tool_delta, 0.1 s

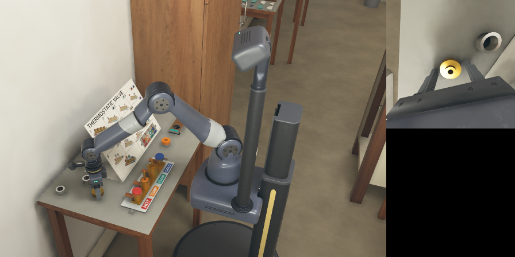R -365 1201 1185, 0 100 0, -31 0 95, 66. Base. Camera 1218, 2 59 81, 100 -3 0

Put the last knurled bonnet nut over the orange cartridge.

R500500502500500500500 B500500500
